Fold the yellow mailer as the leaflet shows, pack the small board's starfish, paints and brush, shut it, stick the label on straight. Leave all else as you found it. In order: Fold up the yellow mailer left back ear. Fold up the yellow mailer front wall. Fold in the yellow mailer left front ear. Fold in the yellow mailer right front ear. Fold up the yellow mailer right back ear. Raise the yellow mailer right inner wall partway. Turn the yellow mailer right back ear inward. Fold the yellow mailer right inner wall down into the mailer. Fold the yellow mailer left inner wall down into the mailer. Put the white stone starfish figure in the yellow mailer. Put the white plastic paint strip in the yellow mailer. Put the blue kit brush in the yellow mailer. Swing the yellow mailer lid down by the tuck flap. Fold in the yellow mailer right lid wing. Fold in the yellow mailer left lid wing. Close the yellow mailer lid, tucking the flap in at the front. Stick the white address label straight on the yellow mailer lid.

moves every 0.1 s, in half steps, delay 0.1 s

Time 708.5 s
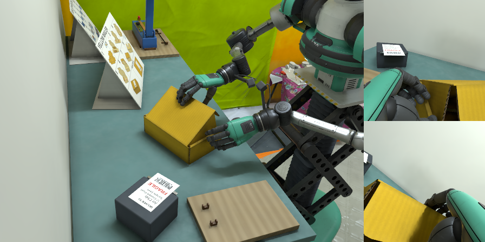C534 R514644489450583477425445464069t514509626i521592627m504595625r488596621l472594607e569626594 L530652460434562542564518574028t516476625i521433626m504433625r488433622l472431609e647621408

R504512507494502506500t502521498m500490500r499490501
R506512506494502506500t501520498 Lt487506499
R507510507495502508500
R507508507495502508500 Lt487505499
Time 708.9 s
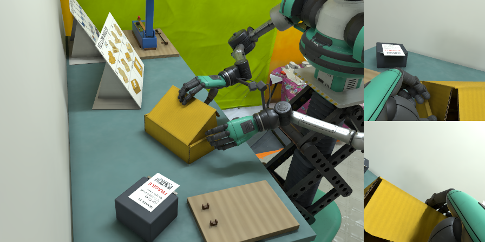C534 R515644490444578473429438466065t516512625i521590627m504593625r487594622l472594607e571628596 L530652460434562542565518574028t516476625i521433626m504433625r488433622l472431609e647621408

R506508506495502508500t499522496i500482498m500487499l500493502
R508508505495500508500 Lt488504499
R508508505495500508500t498522495i500481498m501486498r501492500
R508508505494500509500t497522496r501492500
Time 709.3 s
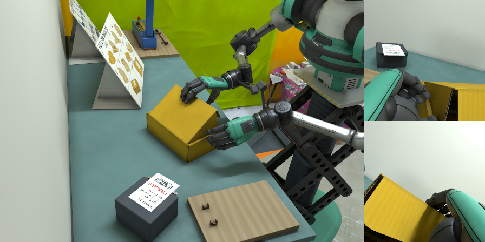C534 R516645491438573471434431468060t517514625i521588626m503590626r487592622l472590608e574630598 L530652460434562542565518574028t516476624i521433626m504433625r488433622l472431609e647621408

R508508505494500509500 Lt488503500
R508508505495500508500m501490499r501492500l501497501 Lt488502500
R508506505495498508500
Rt496519497r501492500 L501524497t489501499
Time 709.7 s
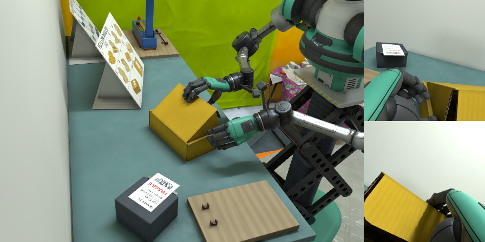C534 R517645492432567469440425472055t516517624i521586626m504588625r487589622l473590609e576631599 L531652460434562542565518574028t516476625i521433626m504433625r488433622l472431609e647621408

R504506500t498524495i499478497m500485498r501492500 L501530497
L499532498t488501499
Rt499522495i500479497 L498528497
Rt498520496i500480497
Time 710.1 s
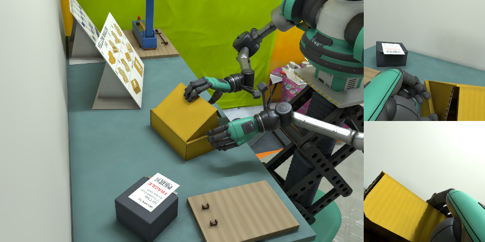C534 R517645493431565468442424472052t514518623i521585626m504587625r487588622l473589609e577631600 L531653460434562543565518574026t519474624i521433626m504433625r488433622l472431609e647621408

Rt498518497i500481498m501487498l500499500
Rt498516498i500484499 Lt484502499
Rt498514499i500486499m501489499l499499500
R501506497t498510499i500490499m501492499r501495500
R498498497t500504500i500497500m500497500r500498500l500499500e489492502 Lt483502499
R493490497t501500500i500501500m500501500r500501500l500501500e488488503
R494490499501496497500t501500500i500502500m500502500r500502500l500503500
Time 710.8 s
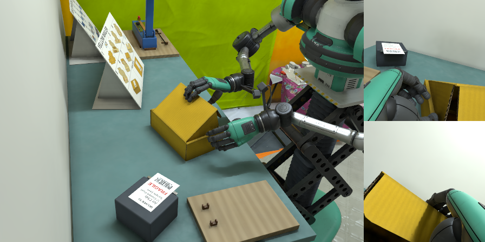C534 R517644493431565468441424472055t513516623i521585626m504587625r487588622l473588609e577631600 L531653460434562543565518574026t519474624i521433626m504433625r488433622l472431609e647621408

R498494501502494499500i500501500m500501500l501499501 Lt482502499
R502496503500494500500i500501500m500502500r500502500l501501500
R506494506500494500500t500493500i500503500m500503500r500503500l500502499
R509494506500492500500t501487501i500509500m500508500r500508500l499507497 Lt481502499
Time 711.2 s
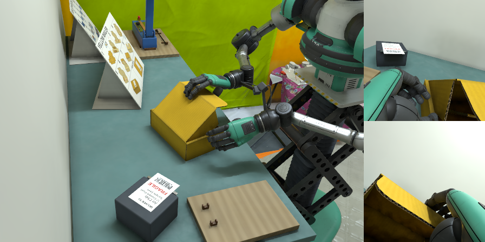C534 R518642493433565466442424470057t514516623i521586626m504588626r487590622l474590609e576629602 L531653460434562543565518574026t519473624i521433626m504433625r488433622l472431609e647621408

R512492507501492497500t501492501i500502500m500501500r500502500l499501500
R516488511503492493500t501491501i500505500m500505500r500505499l499506498
R519484514507494488500
R518476512511494481500t500495500i500503500m500503500r500503500l499503499 Lt480502499
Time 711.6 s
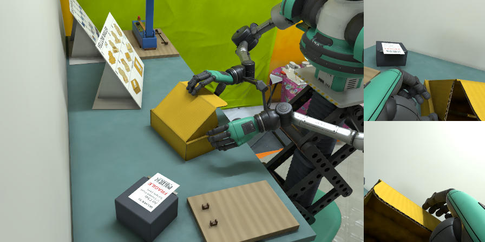C534 R521639495436567462442426466072t515505625i521592626m504593626r487594622l473592608e576627607 L531653460434562543565518574025t519473624i521433626m504433625r488433622l472431609e647621408

R516470511515494476500t500501500i500498500m500497500r500496500l500498501
R509466506519494471500i500497500m500495500r500494500e461456502 Lt480503498
R498462501522498467500t500503500i500497500l500496502e451454484
R485458491522500467500t500503500i500497500m500495500r500495500l500496501
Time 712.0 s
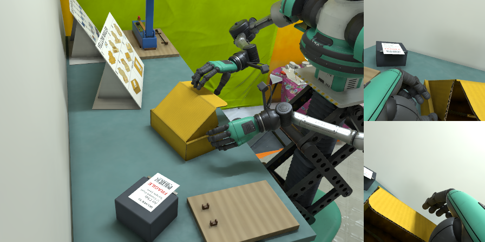C534 R526633498449580467433440457075t515502625i521592626m504593626r487593621l473594608e571620609 L531653460434562543565518574025t518473625i521433626m504433625r488433622l472431609e647621408

R474462481522500467500t500503500i500497500m500495500r500494500l500496501
R465480475521498470500t500503500i500497500m500495500l500497501 Lt480503498
R464498473518498472500t500503500i500497500
R475506483511500481500t500503500i500497500
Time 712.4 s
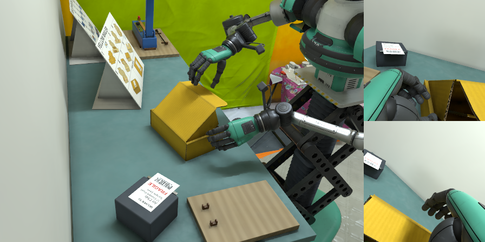C534 R522625496469593480422463449067t515506625i521589626m504587626r487587621l473589609e561612600 L531653460434562543565518574026t518474624i521433626m504433625r488433622l472431609e647621408

Ri500499500m500499500
Rt501512499i500495500m500496499
Rt500501500i500500499m500499500
Rt500510499i500494499m500497499
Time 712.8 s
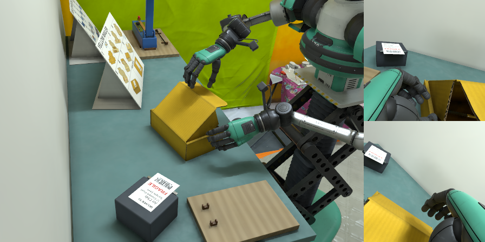C534 R520625494477596485419473448060t515510625i521586626m504585625r487586621l473588610e559611596 L531653460434562543565518574026t518474624i521433626m504433625r488433622l472431609e647621408

Rt500494500i500501500m500502500
R493506497t500495500
R492508495 Lt479503498
hold
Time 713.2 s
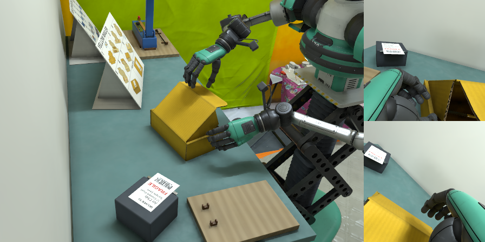C534 R520626494477596485419472448058t515511624i521584625m504584625r487586621l473588610e559611596 L531653460434562543565518574026t518474624i521433626m504433625r488433622l472431609e647621408

hold
hold
R492518495
R487532494500498500500
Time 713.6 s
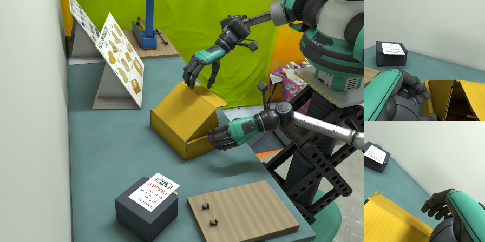C534 R519626494477596485419472448062t515508624i521585626m504585625r487586621l473588610e559611596 L531652460434562543565518574026t517473624i521433626m504433625r488433622l472431609e647621408

R488534493
R493528497
R493526497
R493528497r500498500l500499500
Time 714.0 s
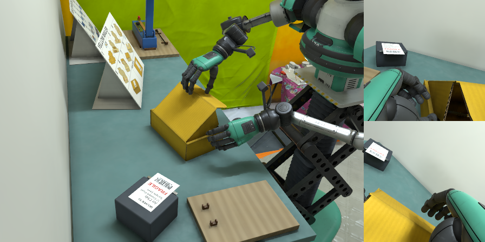C534 R518631493477596485420472447062t515508624i521585626m504585625r487586621l473588610e560613596 L531652460434562543565518574026t517473624i521433626m504433625r488433622l472431609e647621408

R492528495t500506500i500498500m500499500
R492528495t500513500i500494500m500497500r500497500l500497500
R491528494t501523497i500489499m500494499
R490528495t501526496i500488499m500493499r500496500l499496500e500500500
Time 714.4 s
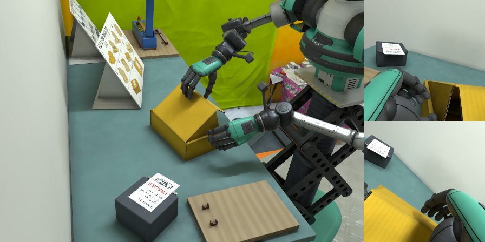C534 R518636493477596485420473447056t515511625i521581626m504583625r487584621l473585610e561615596 L531652460434562543565518574025t517473624i521433626m504433625r488433622l472431609e647621408

R490526495498500504500t502527494i499487498m500491499 Lt480504499
R492524495494500509500t500494501i500502500m500499501l500500499 Lt480505499
R493526497489502516500t500488502m500501501r500497500l500498499
R494530499487502520500i500502501m500500501r500496500l500496500
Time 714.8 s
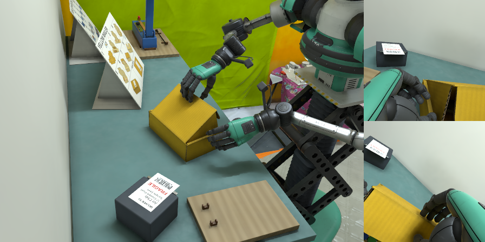C534 R517639492472594482421467448037t515525623i521576625m504577625r487580621l473583609e562616597 L531652460434562543565518574024t517472624i521433626m504433625r488433622l472431609e647621409

R497528499485500521500t500492501 Lt480507499
R497528499485500521500t500507499m500499500r500496500l500495500
R499528498489500519500t501511499i500497500r500498500l500496500
R499528498489500516500r500499500 Lt480508498
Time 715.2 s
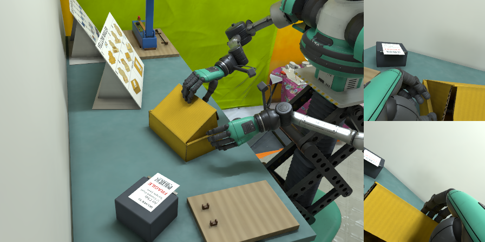C534 R516641492457586472428449453047t515516624i521579626m504579625r487578622l473577609e567621601 L531652460434562543565518574024t517472625i521433626m504433625r488433622l472431609e647621409

R497528499490500511500i500495499m500498500 Lt480509498
R497526499494500506500t501505500m500496500
R496524498499500503500
Lt481509499
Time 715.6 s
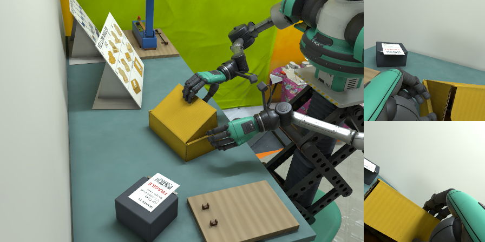C534 R516642492449580467434439456044t515522624i521580625m504580625r487579622l472576609e571624603 L531652460434562543565518574024t517472624i521433626m504433625r488433622l472431609e647621409

hold
Lt481509499
Lt481510499
hold
Rt500502500 L498526497
L499518498
L500510500e495496496
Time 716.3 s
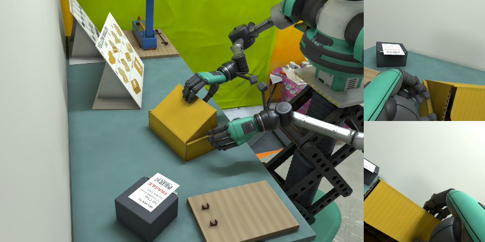C534 R516642492449579467434439456043t515522624i521580625m504580625r487579622l472576609e571624603 L531652460434562543565518574025t517473624i521433626m504433625r488433622l472431609e647621409

Ri500494500 L500506500e495494496
R497520499 L500506500t484510499
L498506501
L496508505t488509499
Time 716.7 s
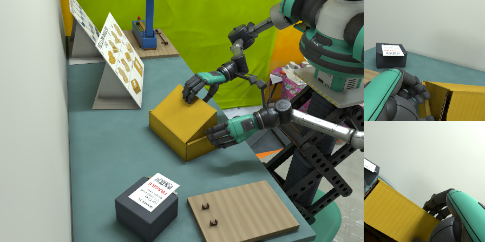C534 R516643492449579467434439456043t515522624i521579625m504580625r487579622l473576609e571625603 L530651461434562542564519574026t511474624i521433626m504433625r488433622l472431609e646621408

L498510504t491509500
Lt493509500
Lt496509500
Lt497509501
Lt498509501
Rt499503499 Lt499509501
L498510501t500509501
L498504501t501509501
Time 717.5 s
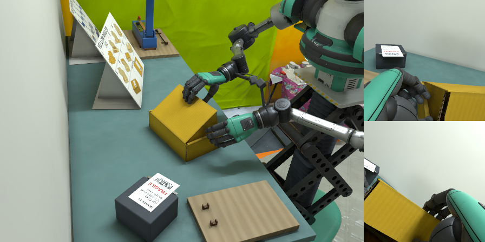C534 R516643492449579467434439456043t515521624i521579625m504580625r487579622l472575609e571625603 L530651461434563541565519574026t509474624i521433626m504433625r488433622l472431609e645621409

L498498501t502508502
Rt500503500 L496498505t503507502
R497514499501500497500 L492500510t504503501
Lt506501500
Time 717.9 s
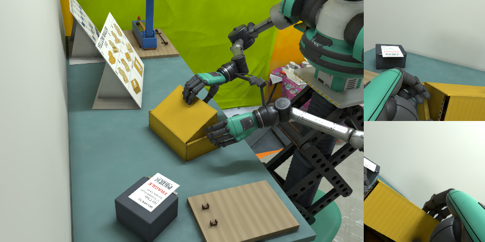C534 R516643492449580467434439456043t515520624i521578625m504579625r487578622l472575609e571625603 L530650461434563541565519574032t509480625i521433626m504433625r488433622l472431609e645621408

Rt501505499m500498499 Lt507498500
R500508500 Lt508496500
Lt508494500
Lt508493500
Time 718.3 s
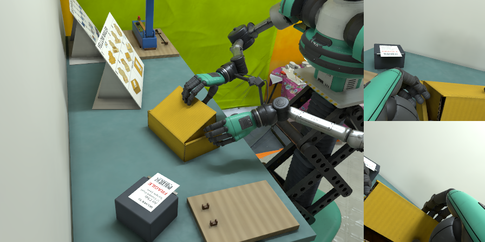C534 R516644492449580467433440456044t515520624i521578625m504579625r487578622l472575609e571625603 L529650462434563541565519574034t511481625i521432626m504433625r488433622l472431609e644622409

Lt508493499
Rt500504500 Lt508492499
hold
Lt507493499
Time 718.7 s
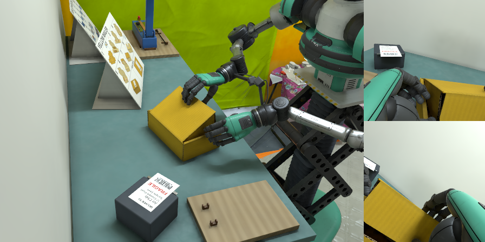C534 R516644492449580467433440456044t516520624i521579625m504580625r487578622l472575609e571625603 L529650463434563541565519574029t514477625i521432626m504433625r488433622l472431609e644622409

Rt499504499
L498498489500496500500t507493499
L493492452500482500500
R502510499t498503499i500493499 L491488423500472500500t506493499
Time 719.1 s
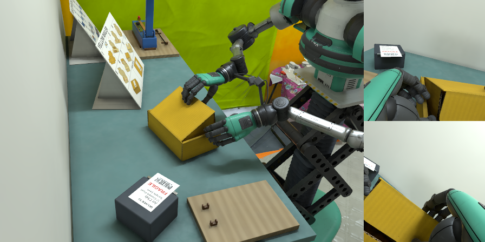C534 R516644492449580467433440456044t516521624i521580626m504580625r487578622l472575609e571625603 L529650462434563541564519574027t515475625i521432626m504433625r488433622l472431609e644622409

R496518498503504498500i500491499 L494492439500478500500t505492498e503486491
R490526499503506498500t497502500i500488499m500496500 L499498472
R492530503498506501500 Lt500489497
R498522504494502509500t499503500i500494500r500499500 Lt497498499
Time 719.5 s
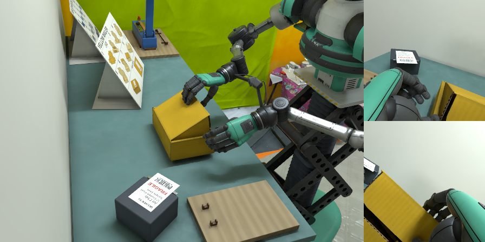C534 R515645491449580468432440457042t515522623i521579625m504579625r487577622l472575609e571625601 L527648451429563531553519583024t521472624i521432626m504433625r488433622l472431609e645620408

R504518502493500512500t500505500m500498500 Lt495504501
R504516502493500512500t501506499e510508505
Ri499495499r500499500 Lt497504501
R500508500
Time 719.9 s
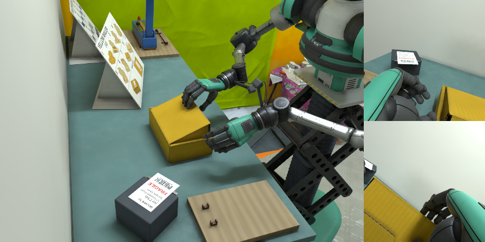C534 R515648491444575465436434461041t514521624i522577626m504577625r487576622l473575609e575628602 L528648451429563531553519582024t517472624i521432626m504433625r488433622l472431609e645620408

Ri499494499m500498500
Rr500499500
Rt501506500
Rt501504500i500497500m500499500
R500506500505502492500t500501500i500499500
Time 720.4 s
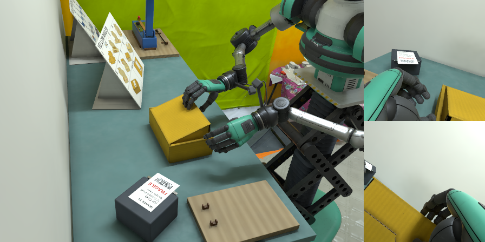C534 R515649491443574465437433461040t514521624i521577625m504576625r487575622l473575609e575628602 L528648451429563531553519582025t515473624i521432626m504433625r488433622l472431609e645620408

R499508498509502487500t500499500i500501500m500501500r500501500l500501500
R499508498511502484500t500498500i500501500m500502500r500502500l500502500
R502510499511504481500t500499500i500499500m500500499r500501500l500499500
R503512501514502477500t500498500i500499500m500500499r500501500l500501500
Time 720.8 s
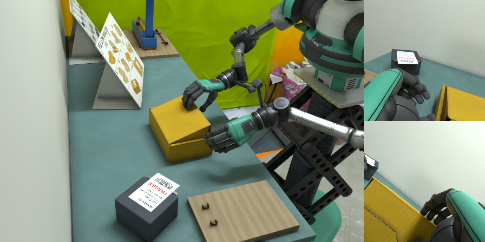C534 R516649491448580469432440459041t514522624i521578625m504578625r487575622l473576609e573627601 L528648451429563531553519582025t515473624i521432626m504433625r488433622l472431609e645620408

R503510501516500473500t500495500i500502500m500502500r500503500l500503500
R503508501516500473500t500496500i500503500l500503500
R503508501515500476500t500498500i500503500m500502501
R503506501i500502500
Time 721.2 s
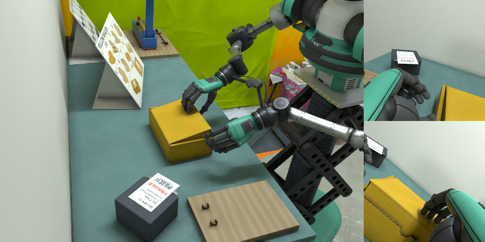C534 R517651492463590478422457455047t514518624i521580625m504580625r487578622l473579609e569624598 L528648451429563531553519582025t515473624i521432626m504433625r488433622l472431609e645620408

R500502500504500495500i500501500
Ri500498500
R500504500
hold
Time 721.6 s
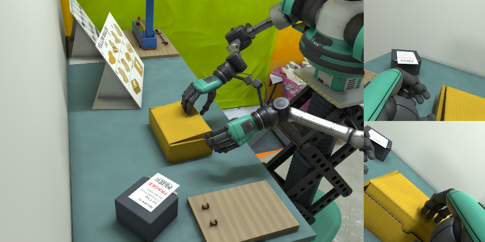C534 R517651492469593482419464453048t514518624i521580625m504581625r487579622l473579609e567623597 L528648451429563531553519582025t515473624i521432626m504433625r488433622l472431609e645620408

R503512501501500497500m500499500
R503520501i500499500 L500500496497500499500t500502500i500499500m500499500r500499500l500498500
R503522501 L494486480485494495500
R503522501502500499500m500498500 L489470464471488492500l500499500
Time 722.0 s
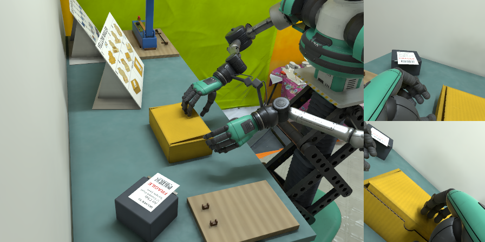C534 R518654492470594482419465453048t514518624i521579625m504581625r487579622l473579609e567624597 L528648450429564530553520582027t515474624i521432626m504433625r488432622l472430609e645620408

R500520500 L486462459464486492500
R501522502m500497500 L485464458464486492500
R500522500i500499500 L481470455464486492500
R498512501t501502500i500496500m500496500r500497500l500497500e494492502 L476476459463486491500
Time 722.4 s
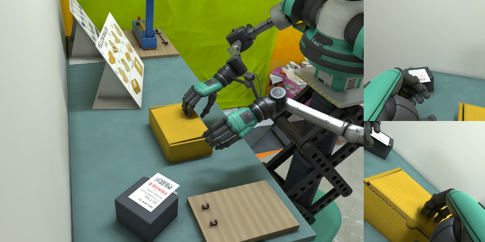C534 R518655492469593482419464453049t514518624i521580625m504583625r487579622l473579609e568625597 L525640440431572506546538580028t515475624i521431626m504432625r488432622l472429609e640619408

R493474504t501504500i500495500m500490500r500495500l500496500e483478504 L470484460463484491500
R487440509504496495500r500495500 L464492463464484492500
R480440513505482497500i500495500m500495500r500496500 L461500466464486492500e451500517
R474468519507470496500t501502500i500498500m501500500r500498500 L458508468464486492500
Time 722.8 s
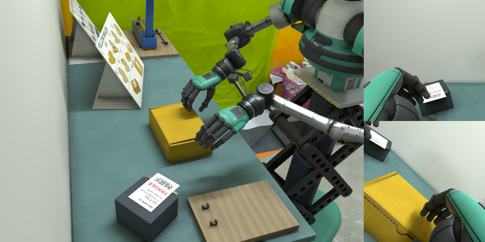C534 R516647493471594483420466450039t515521624i521576625m504574625r487574622l473575609e566621598 L519637431437575479541555573028t515475624i521431626m504432625r488432622l472429609e632619410

R469490525508464495500t501513497i500493499m501498499 L454514465464486492500
R462496527508462495500t500501500i500499500m500499500 L451518468463486491500
R461498528508462495500t501510498i500494499m500496499 L451518468463486491500
R461498528508464495500t499493502i500502501m500500501 L452518469467486493500
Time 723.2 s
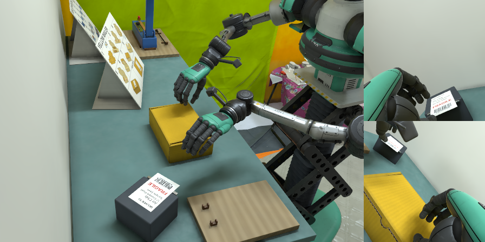C534 R510644498479596483435473429029t515527623i521571625m504573625r487573622l473575609e563612604 L509639423446570453538570560028t515475624i521431626m504432625r488432622l472429609e621620416

R462500529508464495500 L462516474472488494500
R462500529508464497500 L474512481481492496500
R461498528508464497500 L487508491
R462498527508464495500 L496504498497500499500
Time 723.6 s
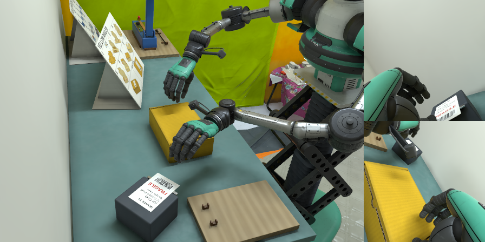C534 R502644505486598485455480413035t515522625i521572626m504572625r487573622l473575609e560604607 L502641417453562438537578550028t515475624i521431626m504432625r488432622l472429609e612620423

R462498527508462495500
R462500527509462496500
R462500527509464496500
R461498525509464496500
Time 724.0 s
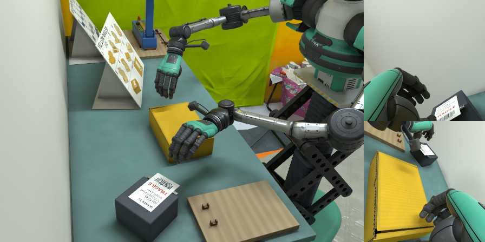C534 R494643511493599489479487403036t514522625i521572626m504572625r487573622l473575609e557602602 L502641417453562437538579549028t515475624i521431626m504432625r488432622l472429609e612620424

R462500527509462496500
R462498527508462497500
R462500527509464496500
R466500524509468496500
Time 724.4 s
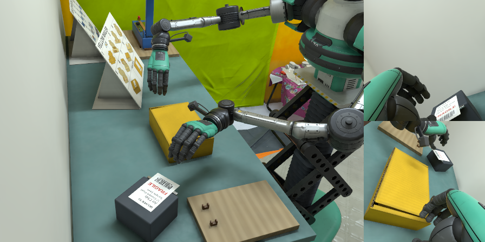C534 R487643517499600493506493400036t514522625i521572626m504572625r487573622l473575609e552600591 L502641417453562437538579549028t515475624i521431626m504432625r488432622l472429609e612620424

R480500513506480498500
hold
hold
hold
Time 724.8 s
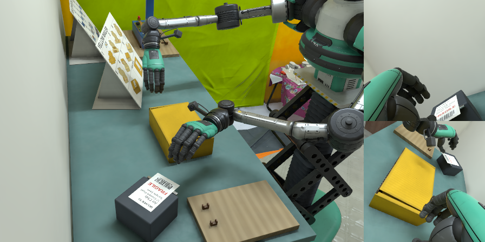C534 R483643519501600497518496402036t514522625i521572626m504572625r487573622l473575609e549595580 L502641417453562438538578549028t515475624i521431626m504432625r488432622l472429609e612620424

hold
R501502502
R504500502
hold
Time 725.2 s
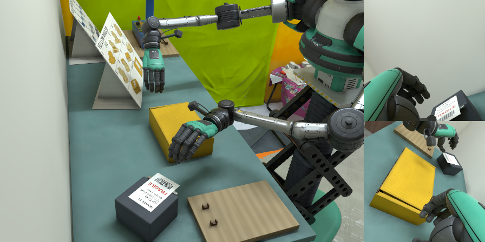C534 R483643519501600497518497402036t514522625i521572626m504572625r487573622l473575609e549596580 L502641417452562438538578549028t515475624i521431626m504432625r488432622l472429609e612620424

hold
hold
hold
L500528496500502500500e500498500
L499554491e500504504
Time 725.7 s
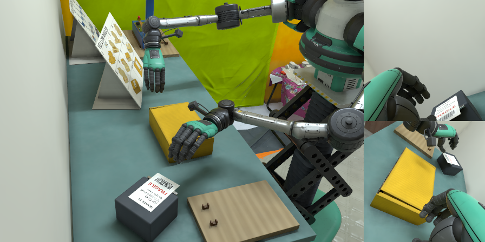C534 R484642519501600497518497402036t514522625i521572626m504572625r487573622l473575609e550596581 L502641417452562437538579549028t515475624i521431626m504432625r488432622l472429609e612620424

L497566488500504500500
L492560484500506500500
L480544473
L472526464
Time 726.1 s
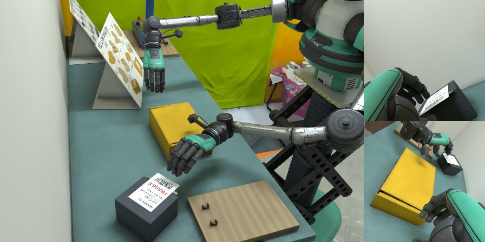C534 R484642519501600497518497402036t514522625i521572626m504572625r487573622l473575609e550596581 L501652415451562439539579548028t515475624i521431626m504432625r488432622l472429609e612622425

L470510465
R501502502 L477504472t500497500i500503500m500503500r500503500l500503500
L487496484t500496499i500503499m500501499
L496492493t500492498i500505498m500502499r500505500l500505500
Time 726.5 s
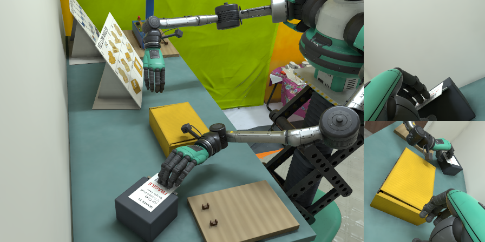C534 R484642519501600497518497402036t514522625i521572626m504572625r487573622l473575609e550596581 L495656408450562439539579548027t515475624i521432626m504432625r488432622l472430609e608622428

Lt500492498i500505498m500502499r500501500l500501500
L500498500t500493499
Lt500504501i500497501m500499500
Lt500501501i500498501m500500501r500504500l500504500
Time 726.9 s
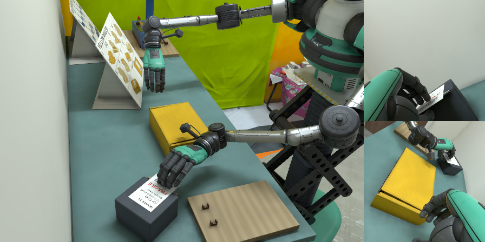C534 R484642519501600497518497402036t514522625i521572626m504572625r487573622l473575609e550596581 L495654407450562439539579548015t515466622i521438624m504435624r488435622l472433609e608621428

Lt500504502i500498502r500502500l500502500
Lt500498501i500503501m500504501r500505500l500505500
Lt500497501i500504500m500505500r500505500l500505500
Lt500495500i500506500m500505500l500505500
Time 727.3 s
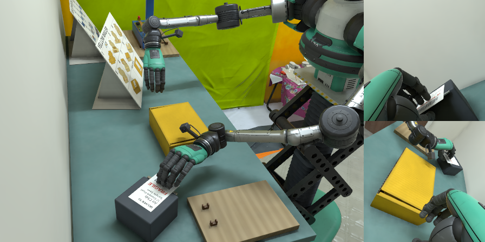C534 R484642519501600497518497402036t514522625i521572626m504572625r487573622l473575609e550596581 L495654407450562439539579548018t515469624i521436626m504435625r488438622l472436609e608621428

Lt500495500i500506500m500505500r500505500l500505500
Lt500495500i500505500m500505500r500505500l500505500
Lt500495500i500501500m500501500r500505500l500505500
Lt500494499m500500499r500505500l500505500
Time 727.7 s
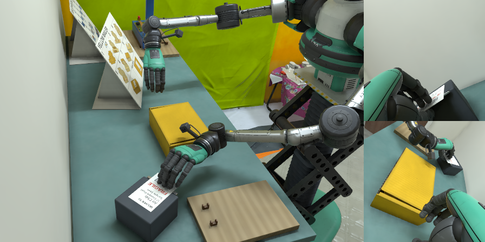C534 R484642519501600497518497402036t514522625i521572626m504572625r487573622l473575609e550596581 L495654407450562439539579548008t515464625i521441626m504441626r488444622l472442609e608621428

Lt500496499i500504499m500503499r500501499
Lt501493497i500507498m500504499r500503498
Li500507498r500504498
L498494497r500502499
